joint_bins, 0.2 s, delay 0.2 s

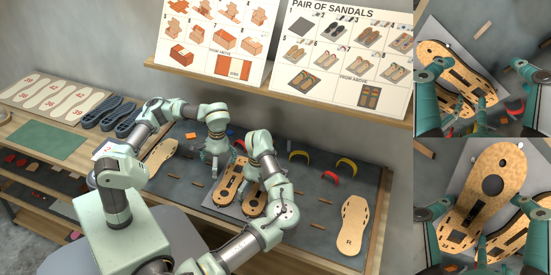R joints 95 1 -83 74 -129 121 85, 521 61 41, 1 0 -100, -60 80 0, 113, tips 0 -64 147, 55 33 147, -57 33 147. L joints 94 42 -72 110 -132 138 130, 450 205 86, 0 0 -100, -37 93 0, 110, tips 0 63 147, 55 -31 146, -55 -32 146. Torso joints 181. Base. Camera -70 -637 1076, 37 66 -65, 86 -51 -2

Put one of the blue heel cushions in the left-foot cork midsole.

130 128 128 127 129 130 127 198 128 128 128 128 128 128 128 128 128 128 128 128 128 128 128 128 198 128 128 128 128 128 128 128 128 128 128 128 128 128
